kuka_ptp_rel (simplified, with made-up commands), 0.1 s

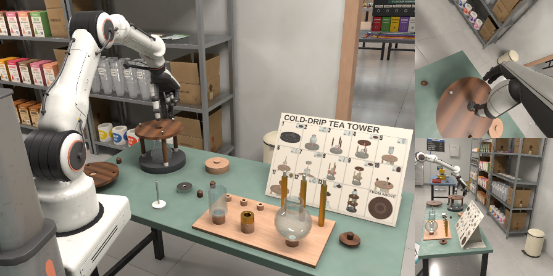R joints 1 39 73 -17 56 -18, 763 4 204, -29 -6 -95, 96 3 -29, 90, tips 23 27 178, 30 138 178, 6 138 178, -14 57 93, -30 55 84. Torso joints 474. Camera -640 -561 731, 89 24 -39, 23 -97 -5

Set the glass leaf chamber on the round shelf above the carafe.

PTP_REL {A1 1.21, A2 -2.63, A3 3.31, A4 2.55, A5 -1.87, A6 -2.90}
GRIP(88.7)
SET_index({index_x -0.4, index_y -4.1, index_z 0.1})
SET_middle({middle_x 0.0, middle_y -3.8, middle_z 0.0})
